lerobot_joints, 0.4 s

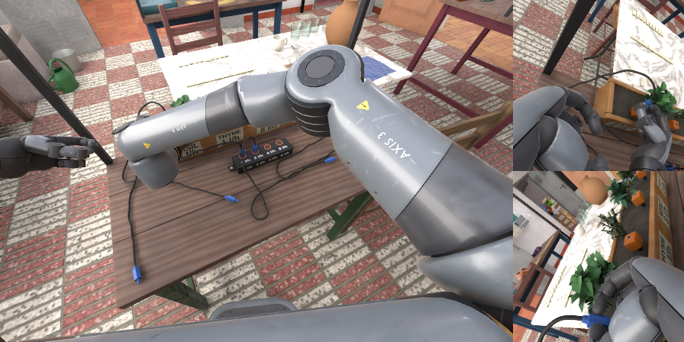R joints 100 6 -96 74 -150 81 27, 620 189 939, 81 55 -19, 49 -83 -27, 4, tips 17 29 108, 25 54 108, 6 45 64, -14 43 57. L joints 105 132 -126 122 -45 38 -133, 451 296 1007, 17 -91 -38, -71 -38 60, 13, tips 17 -26 108, 26 -67 108, 6 -44 75, -13 -40 66. Torso joints 587. Base. Camera 123 -7 1333, 60 -6 -80, -10 -100 0
{"right_j1.pos": 99.7, "right_j2.pos": 5.8, "right_j3.pos": -96.5, "right_j4.pos": 74.2, "right_j5.pos": -150.3, "right_j6.pos": 81.1, "right_j7.pos": 27.1, "right_grip.pos": 4, "right_thumb_x.pos": 17.4, "right_thumb_y.pos": 29.4, "right_thumb_z.pos": 108.2, "right_index_x.pos": 24.6, "right_index_y.pos": 54.1, "right_index_z.pos": 108.0, "right_middle_x.pos": 5.6, "right_middle_y.pos": 45.0, "right_middle_z.pos": 64.2, "right_ring_x.pos": -13.6, "right_ring_y.pos": 43.1, "right_ring_z.pos": 56.7, "left_j1.pos": 105.2, "left_j2.pos": 131.8, "left_j3.pos": -126.1, "left_j4.pos": 122.1, "left_j5.pos": -45.2, "left_j6.pos": 38.0, "left_j7.pos": -133.3, "left_grip.pos": 14, "left_thumb_x.pos": 17.3, "left_thumb_y.pos": -25.6, "left_thumb_z.pos": 107.9, "left_index_x.pos": 25.8, "left_index_y.pos": -67.3, "left_index_z.pos": 108.5, "left_middle_x.pos": 5.6, "left_middle_y.pos": -43.8, "left_middle_z.pos": 75.0, "left_ring_x.pos": -13.1, "left_ring_y.pos": -39.8, "left_ring_z.pos": 66.3, "t1.pos": 586.7, "forward.pos": 0.0, "left.pos": 0.0, "turn_left.pos": 0.0}

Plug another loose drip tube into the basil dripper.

{"right_j1.pos": 99.8, "right_j2.pos": 6.2, "right_j3.pos": -96.3, "right_j4.pos": 74.6, "right_j5.pos": -149.9, "right_j6.pos": 81.1, "right_j7.pos": 26.9, "right_grip.pos": 0, "right_thumb_x.pos": 17.4, "right_thumb_y.pos": 34.8, "right_thumb_z.pos": 106.2, "right_index_x.pos": 24.6, "right_index_y.pos": 46.5, "right_index_z.pos": 102.9, "right_middle_x.pos": 5.6, "right_middle_y.pos": 45.0, "right_middle_z.pos": 63.4, "right_ring_x.pos": -13.5, "right_ring_y.pos": 43.2, "right_ring_z.pos": 56.6, "left_j1.pos": 105.1, "left_j2.pos": 131.7, "left_j3.pos": -126.0, "left_j4.pos": 122.1, "left_j5.pos": -45.3, "left_j6.pos": 38.0, "left_j7.pos": -133.2, "left_grip.pos": 14, "left_thumb_x.pos": 17.3, "left_thumb_y.pos": -25.6, "left_thumb_z.pos": 107.8, "left_index_x.pos": 26.3, "left_index_y.pos": -68.0, "left_index_z.pos": 108.5, "left_middle_x.pos": 5.6, "left_middle_y.pos": -43.7, "left_middle_z.pos": 75.2, "left_ring_x.pos": -13.3, "left_ring_y.pos": -39.7, "left_ring_z.pos": 66.3, "t1.pos": 586.3, "forward.pos": 0.0, "left.pos": 0.0, "turn_left.pos": 0.0}
